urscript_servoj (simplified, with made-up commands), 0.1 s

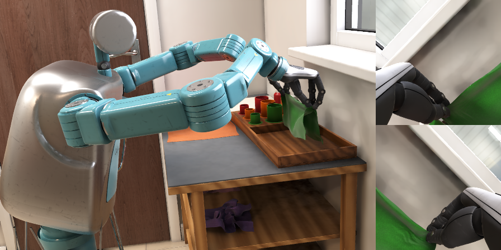R joints 121 27 -82 88 50 -71 60, 750 -103 157, 32 2 -95, 94 7 32, 0, tips 15 39 125, 22 49 125, 2 47 124. L joints 126 25 -90 90 50 -77 73, 734 98 156, 32 2 -95, -95 -7 -32, 0, tips 15 -40 125, 21 -50 126, 3 -46 123. Torso joints 71. Base. Camera 359 -1169 442, 4 96 -28, 99 -7 -9
right: servoj([2.1035, 0.4792, -1.4302, 1.5273, 0.8642, -1.2388, 1.0453])
right: rq_move(255)
right: set_thumb([0.015, 0.039, 0.125])
right: set_index([0.022, 0.049, 0.125])
right: set_middle([0.002, 0.047, 0.124])
left: servoj([2.2064, 0.4353, -1.5659, 1.5719, 0.8736, -1.3472, 1.2823])
left: rq_move(255)
left: set_thumb([0.015, -0.040, 0.125])
left: set_index([0.021, -0.050, 0.126])
left: set_middle([0.003, -0.046, 0.123])
set_torso([0.071])
set_base([0.000, 0.000, 0.0000])

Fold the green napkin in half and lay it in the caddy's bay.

right: servoj([2.1335, 0.5002, -1.4130, 1.5844, 0.9542, -1.3281, 1.0428])
right: rq_move(254)
right: set_thumb([0.019, 0.077, 0.106])
right: set_index([0.018, 0.027, 0.113])
right: set_middle([0.005, 0.039, 0.119])
left: servoj([2.2319, 0.4462, -1.5405, 1.6233, 0.9616, -1.4248, 1.2820])
left: set_thumb([0.020, -0.076, 0.106])
left: set_index([0.018, -0.025, 0.112])
left: set_middle([0.005, -0.039, 0.119])
